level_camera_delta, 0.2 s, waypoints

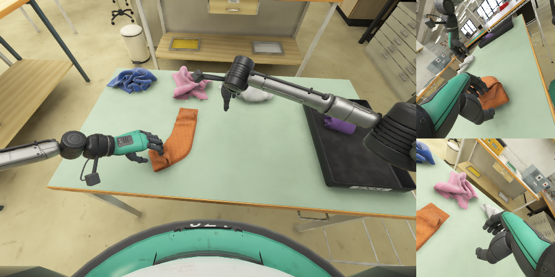R 66 455 452, 0 100 0, 8 0 100, 47, tips 15 16 124, 21 77 125, 4 78 126, -12 78 122, -28 80 109. L -191 530 270, 24 96 11, -87 26 -42, 41, tips 15 -19 124, 21 -74 125, 4 -75 125, -13 -75 122, -27 -77 109. Base. Head 0 54. Camera 1370, 0 84 54, 100 0 0

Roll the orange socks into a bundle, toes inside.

R500500500500500500501t500499500i500501500m500500500r500500500l500499500 L500519500500500500501t500500500l500500500 B500500500 E500499
